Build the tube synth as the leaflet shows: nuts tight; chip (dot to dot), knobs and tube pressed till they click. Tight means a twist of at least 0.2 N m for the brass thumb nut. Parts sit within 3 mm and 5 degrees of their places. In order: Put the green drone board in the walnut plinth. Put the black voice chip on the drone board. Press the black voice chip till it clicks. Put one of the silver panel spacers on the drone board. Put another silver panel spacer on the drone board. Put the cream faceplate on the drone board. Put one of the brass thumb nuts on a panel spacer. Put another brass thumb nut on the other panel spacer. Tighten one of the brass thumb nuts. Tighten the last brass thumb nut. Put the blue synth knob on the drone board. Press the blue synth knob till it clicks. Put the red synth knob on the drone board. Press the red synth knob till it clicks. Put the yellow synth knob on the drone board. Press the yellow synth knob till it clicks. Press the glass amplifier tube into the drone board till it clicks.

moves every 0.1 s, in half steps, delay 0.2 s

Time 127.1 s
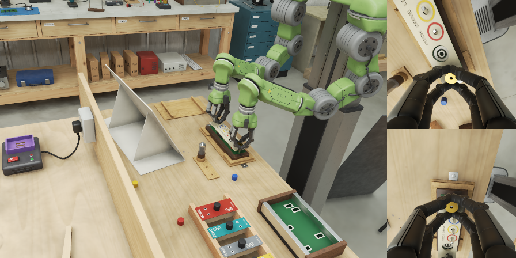C533 R542689570500600500585500552000t519496645i518505646m482505647r482496646e597648620 L563689526500600500600500499000t519502646i518493646m482496646r482505646e636646540

R502498502500624498500 L502498502500624500500m500541466r500457465e496500499
R502498500502624500500e498492498 L502498502500624500500t500470478m500541465r500457464
R502498500502624500500 L502500502500624500500t500470477i500544464m500542464r500456463e498494500
R502498500500622500500e498496498 L502500502500624500500
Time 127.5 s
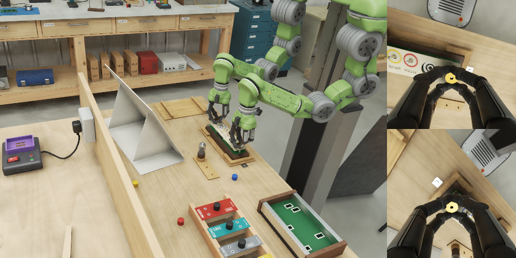C533 R542689570500600500590500456000t519496646i518505645m482505647r482496646e597650619 L563689526500600500553500415000t519502646i518493646m482496646r482505646e636648540

R502500500500622500500e500498500 L502498502500624500500e498496500
R502498500500624500500e500496500 L502498500498624500500t499470477
R502498500500624500500 L502498500498624500500e498496500
R502500502500624500500e500500500 L500500500500624500500
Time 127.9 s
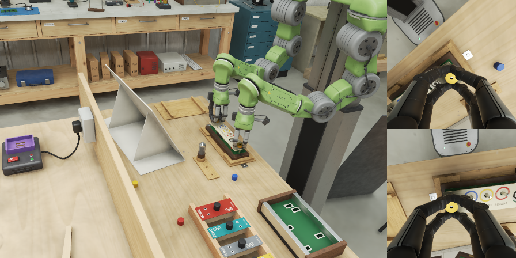C533 R542689570500600501533501406000t519496646i518505645m482505647r482496646e597649619 L563689526500600500478500402000t519502645i518493646m482496646r482505646e636648540

R500500502500624500500 L500498500500624500500e500492500
R500500502500624500500e500498500 L500498500500624500500
R500498502500624500500e500494500 L502500502500624500500m500541465e500502500
R502498502500624500500 L502498502500622500500t500471479m500539467
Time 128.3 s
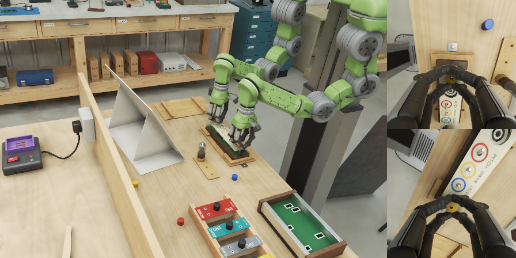C533 R542689570500600501448501415000t518496646i518505645m482505647r482496646e596649619 L563689526500600500410500456000t519501645i518493646m482498645r482504646e635648540

R502500502498624500500 L502498502500622500500t500473480
R502498502498616500500 L502500502500616502500t499471479r500456462
R502498502500574500500 L502500502500574502500t499473480
L502498500500530500500i500545463
